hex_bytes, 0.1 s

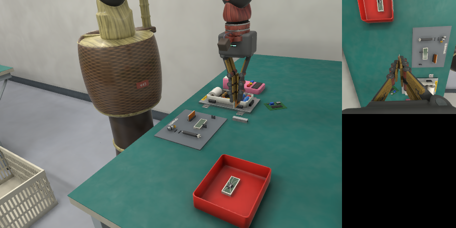R 165 338 703, 2 100 -4, -83 4 55, 3. Base. Camera 482, -4 48 88, 100 9 0

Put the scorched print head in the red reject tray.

8F576A81680C813801FFF800800800
